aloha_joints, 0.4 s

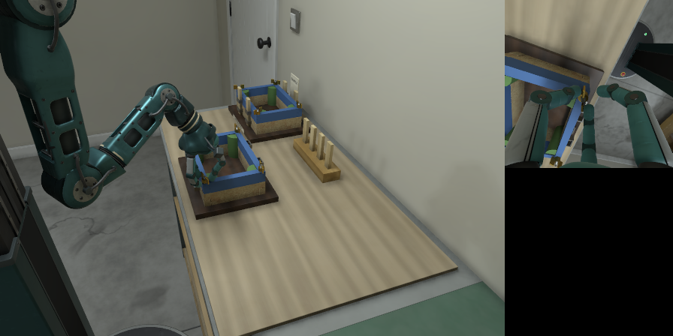R joints -34 -11 128 -27 -86 -141, 329 110 134, 0 0 -100, -98 18 0, 30, tips 0 -23 152, 20 12 152, -20 12 152. Torso joints 836. Base. Camera 202 -697 709, 26 79 -56, 95 -32 -2
[-0.596, -0.197, 2.235, -0.465, -1.505, -2.462, 0.20, 0.000, -0.023, 0.152, 0.020, 0.012, 0.152, -0.020, 0.012, 0.152, 0.836, 0.000, 0.000, 0.000]

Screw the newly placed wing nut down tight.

[-0.652, -0.162, 2.191, -0.590, -1.621, -2.244, 0.20, 0.000, -0.023, 0.152, 0.021, 0.012, 0.152, -0.020, 0.012, 0.152, 0.836, 0.000, 0.000, 0.000]
